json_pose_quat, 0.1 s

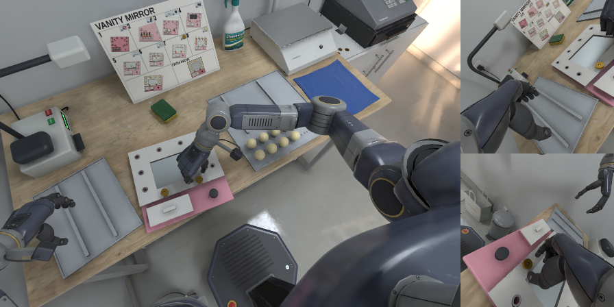R 408 74 945, 0 0 -100, -25 97 0, 21, tips 15 21 125, 15 72 125, 7 44 74, -10 41 66, -21 39 60. L 416 421 1043, 0 0 -100, -94 33 0, 74, tips 15 -2 125, 21 -91 126, 4 -91 125, -13 -92 122, -28 -94 108. Base. Camera 153 118 1611, 37 -24 -90, -49 -87 3
{"right": {"position": [0.408, 0.074, 0.945], "rotation": [0.001, -0.126, 0.992, 0.000], "gripper": 0.021, "thumb": [0.015, 0.021, 0.125], "index": [0.015, 0.072, 0.125], "middle": [0.007, 0.044, 0.074], "ring": [-0.010, 0.041, 0.066], "little": [-0.021, 0.039, 0.060]}, "left": {"position": [0.416, 0.421, 1.043], "rotation": [0.000, -0.577, 0.817, -0.002], "gripper": 0.074, "thumb": [0.015, -0.002, 0.125], "index": [0.021, -0.091, 0.126], "middle": [0.004, -0.091, 0.125], "ring": [-0.013, -0.092, 0.122], "little": [-0.028, -0.094, 0.108]}, "base": [0.000, 0.000, 0.000]}

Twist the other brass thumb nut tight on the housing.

{"right": {"position": [0.402, 0.072, 0.938], "rotation": [0.001, -0.250, 0.968, 0.000], "gripper": 0.014, "thumb": [0.015, 0.028, 0.123], "index": [0.015, 0.066, 0.124], "ring": [-0.010, 0.041, 0.065], "little": [-0.021, 0.039, 0.059]}, "left": {"position": [0.417, 0.422, 1.043], "gripper": 0.075, "thumb": [0.015, -0.003, 0.125]}}
